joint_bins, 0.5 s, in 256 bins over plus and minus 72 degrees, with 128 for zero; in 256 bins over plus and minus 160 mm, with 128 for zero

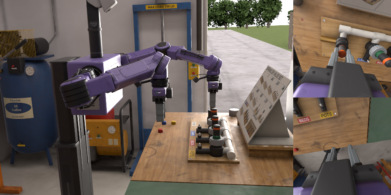R joints 109 81 85 126 -36 -123 89, 390 -311 184, 0 0 -100, 0 -100 0, 39. L joints 107 24 65 70 -40 -95 69, 607 148 116, 0 0 -100, 0 -100 0, 25. Torso joints 751. Base. Camera 536 -1516 553, -16 96 -23, 99 15 -4

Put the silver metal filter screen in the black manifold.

128 128 128 128 128 128 128 106 126 128 127 128 126 131 127 0 128 128 128 128
